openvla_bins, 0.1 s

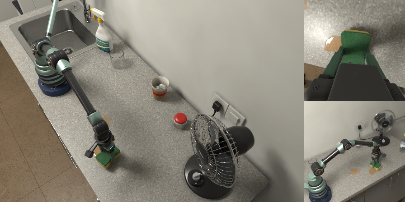R -191 235 1127, -2 60 80, 77 53 -37, 52. Camera 1081, 1 -61 -79

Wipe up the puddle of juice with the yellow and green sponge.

126 129 132 128 128 128 161
